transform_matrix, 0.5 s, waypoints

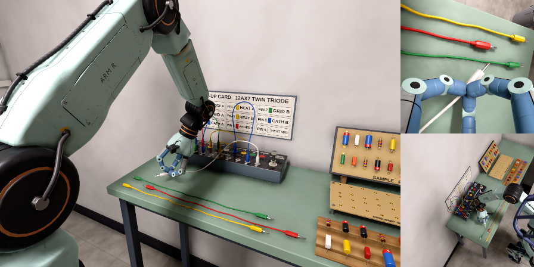R 385 192 36, -38 28 -88, 17 96 23, 1, tips 0 -9 132, 7 3 129, -6 6 133. Base. Camera -66 -344 428, 71 61 -34, 64 -76 -3
matrix: -0.910 0.170 -0.378 0.385 0.061 0.957 0.283 0.192 0.410 0.234 -0.882 0.036; gripper: 0.001; thumb: 0.000 -0.009 0.132; index: 0.007 0.003 0.129; middle: -0.006 0.006 0.133
base: 0.000 0.000 0.000

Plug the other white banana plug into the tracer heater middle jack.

matrix: -0.993 0.096 -0.066 0.419 0.090 0.991 0.096 0.153 0.074 0.089 -0.993 0.116; gripper: 0.000; thumb: 0.000 -0.001 0.127; index: 0.001 0.000 0.125; middle: 0.006 -0.004 0.123
